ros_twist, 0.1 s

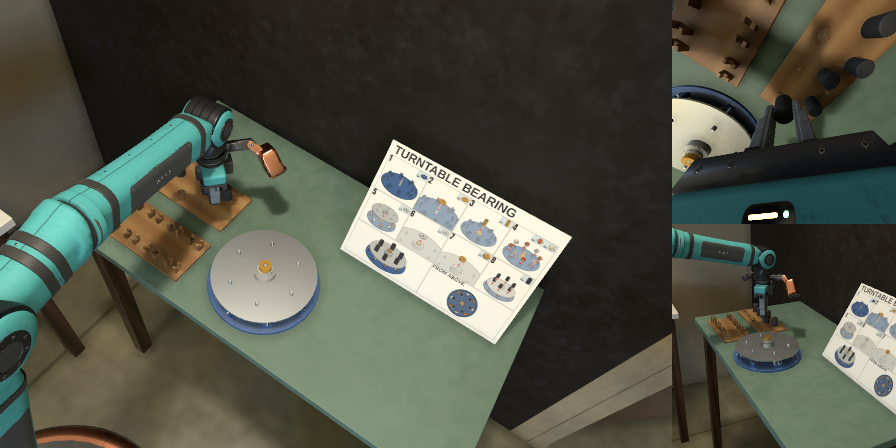R 752 179 892, 0 0 -100, 58 81 0, 24. Camera 246 -393 1847, 53 26 -81, 60 -79 14

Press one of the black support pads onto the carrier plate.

twist: {linear: {x: -0.101, y: -0.223, z: 0.068}, angular: {x: 0.00, y: 0.00, z: 0.00}}
gripper: {position: 0.000}
